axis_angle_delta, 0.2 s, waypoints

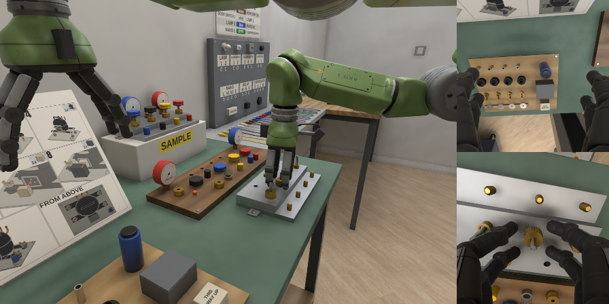R 399 -77 32, 0 0 -100, -28 96 0, 34, tips 18 -25 147, 18 25 147, -18 24 147, -18 -25 147. L 529 323 213, 0 0 -100, 0 -100 0, 126, tips 18 74 147, 18 -74 147, -18 -74 147, -18 74 147. Base. Camera 156 473 323, 55 -76 -35, -81 -59 0

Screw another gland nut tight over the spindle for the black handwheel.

right position: -0.1 0.1 -0.1; rotation: 0.00 0.00 1.00 30.0; gripper: 3.4; thumb: 0.0 0.0 0.0; index: 0.0 0.0 0.0; middle: 0.0 0.0 0.0; ring: 0.0 0.0 0.0
left position: 0.0 0.0 0.0; rotation: 0.37 -0.93 0.01 0.1
